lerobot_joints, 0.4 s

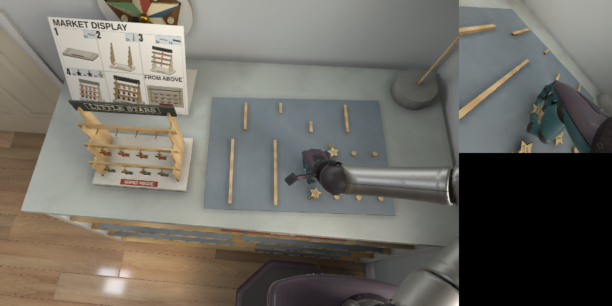R joints 45 90 48 113 30 -46 -89, 473 50 18, -9 -4 -100, 98 19 -10, 8, tips 18 30 107, 18 62 108, 7 44 68, -10 40 60, -21 39 55. Torso joints 895. Base. Camera 122 230 988, 38 7 -92, 9 -100 -4
{"j1.pos": 44.5, "j2.pos": 89.9, "j3.pos": 48.3, "j4.pos": 112.7, "j5.pos": 29.7, "j6.pos": -45.9, "j7.pos": -89.1, "grip.pos": 8, "thumb_x.pos": 17.7, "thumb_y.pos": 30.4, "thumb_z.pos": 106.7, "index_x.pos": 17.8, "index_y.pos": 62.1, "index_z.pos": 107.9, "middle_x.pos": 6.6, "middle_y.pos": 43.8, "middle_z.pos": 68.4, "ring_x.pos": -9.6, "ring_y.pos": 40.3, "ring_z.pos": 60.4, "little_x.pos": -21.0, "little_y.pos": 39.3, "little_z.pos": 55.0, "t1.pos": 895.2, "forward.pos": 0.0, "left.pos": 0.0, "turn_left.pos": 0.0}

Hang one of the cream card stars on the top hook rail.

{"j1.pos": 44.5, "j2.pos": 88.7, "j3.pos": 48.7, "j4.pos": 113.4, "j5.pos": 30.7, "j6.pos": -45.8, "j7.pos": -89.1, "grip.pos": 0, "thumb_x.pos": 17.7, "thumb_y.pos": 33.8, "thumb_z.pos": 104.9, "index_x.pos": 18.8, "index_y.pos": 57.1, "index_z.pos": 105.7, "middle_x.pos": 6.6, "middle_y.pos": 43.8, "middle_z.pos": 64.9, "ring_x.pos": -9.6, "ring_y.pos": 41.2, "ring_z.pos": 57.9, "little_x.pos": -20.9, "little_y.pos": 39.8, "little_z.pos": 53.3, "t1.pos": 895.2, "forward.pos": 0.0, "left.pos": 0.1, "turn_left.pos": 0.0}
